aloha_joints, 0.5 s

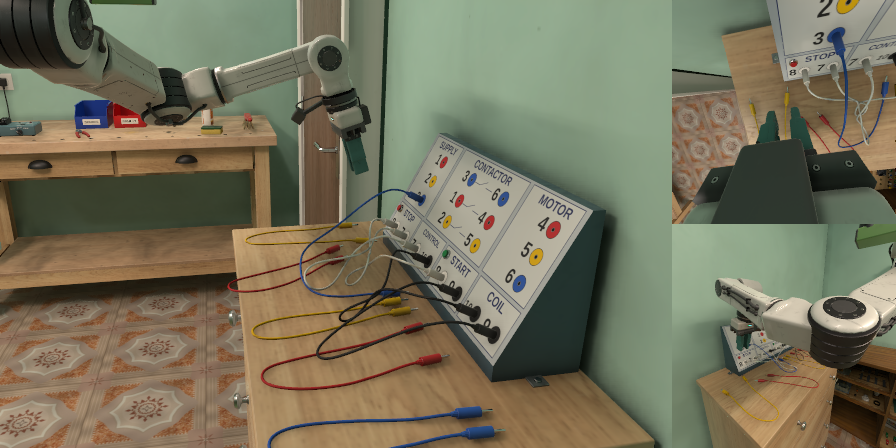R joints -75 67 72 90 -63 -90 -8, 830 255 171, 29 0 -96, 2 -100 0, 20. Torso joints 592. Base. Camera 544 -863 451, 20 92 -33, 98 -21 1
[-1.314, 1.162, 1.249, 1.573, -1.104, -1.575, -0.136, 0.22, 0.592, 0.000, 0.000, 0.000]

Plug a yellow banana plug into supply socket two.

[-1.666, 1.011, 1.288, 1.714, -1.070, -1.391, 0.083, 0.22, 0.593, 0.000, 0.000, 0.000]
